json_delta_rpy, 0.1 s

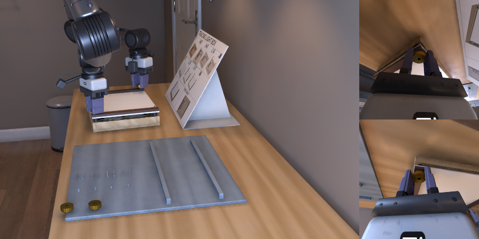R 124 -166 78, 0 0 -100, -44 90 0, 27. L 293 125 78, 0 0 -100, 73 -68 0, 27. Base. Camera 167 -1682 521, 14 94 -31, 99 -16 -3

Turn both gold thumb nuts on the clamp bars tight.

{"right": {"rotation": {"roll": 0.0, "pitch": 0.0, "yaw": -11.0}, "grip": 0.00}, "left": {"rotation": {"roll": 0.0, "pitch": 0.0, "yaw": -10.4}, "grip": 0.00}}
